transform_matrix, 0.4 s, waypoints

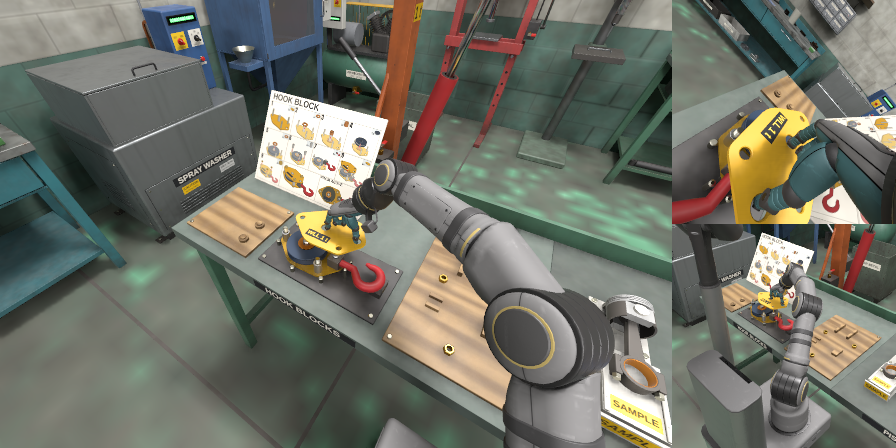R 413 441 101, -1 -2 -100, 0 100 -2, 41, tips 13 3 105, 12 76 106, 5 37 53. Base. Camera 10 204 589, 61 38 -70, 53 -85 0
matrix: -1.000 -0.004 -0.009 0.413 -0.004 1.000 -0.022 0.441 0.009 -0.022 -1.000 0.101; gripper: 0.041; thumb: 0.013 0.003 0.105; index: 0.012 0.076 0.106; middle: 0.005 0.037 0.053
base: 0.000 0.000 0.000

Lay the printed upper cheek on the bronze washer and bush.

matrix: -1.000 -0.008 -0.008 0.392 -0.008 1.000 -0.011 0.484 0.008 -0.011 -1.000 0.086; gripper: 0.026; thumb: 0.015 0.040 0.098; index: 0.016 0.042 0.103; middle: 0.005 0.038 0.053
